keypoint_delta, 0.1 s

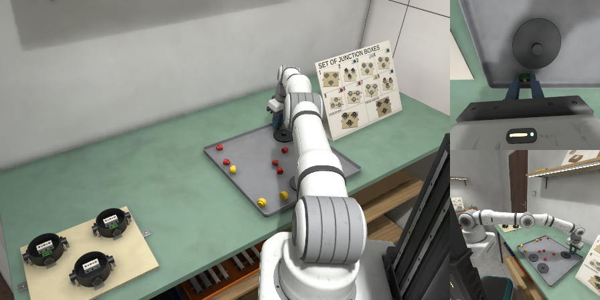R 210 801 1229, -8 99 11, -80 1 -60, 21. Base. Camera 824, 0 60 80, 100 0 0

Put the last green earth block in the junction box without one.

R500488500483501487517500513 B500500500
